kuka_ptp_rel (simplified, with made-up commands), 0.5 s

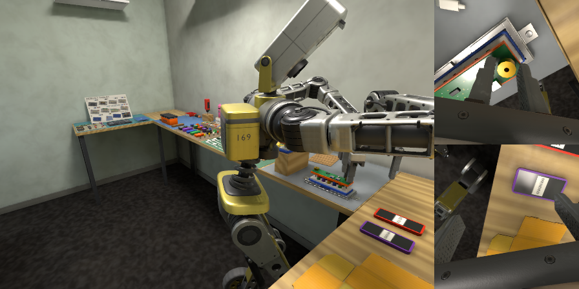R joints 106 56 -94 137 -77 90 -159, 293 -179 191, 0 0 -100, 86 -52 0, 110. L joints 103 8 -115 101 -81 65 70, 369 -16 77, 0 0 -100, -31 -95 0, 27. Torso joints 395. Base. Camera -208 -716 498, 8 94 -33, 99 -10 -4

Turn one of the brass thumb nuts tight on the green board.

R: PTP_REL {A1 0.04, A2 -0.09, A3 0.03, A4 -0.06, A5 0.07, A6 0.03, A7 0.03}
L: PTP_REL {A1 1.19, A2 -0.43, A3 -1.24, A4 0.04, A5 1.30, A6 -1.27, A7 36.87}
L: GRIP(0.3)
